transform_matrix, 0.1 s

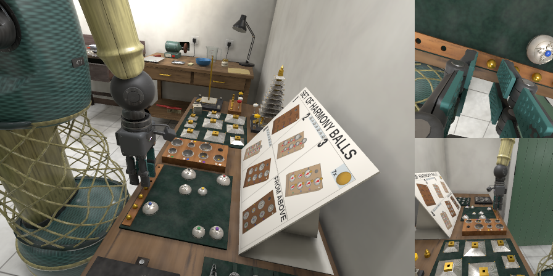R 526 -301 53, 0 1 -100, -5 -100 -1, 27. Camera 705 -696 429, -4 86 -52, 99 10 8
matrix: 0.999 -0.051 0.003 0.526 -0.052 -0.999 0.006 -0.301 0.002 -0.007 -1.000 0.053; gripper: 0.027

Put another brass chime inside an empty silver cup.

matrix: 0.999 -0.052 0.002 0.521 -0.052 -0.999 0.001 -0.309 0.002 -0.001 -1.000 0.051
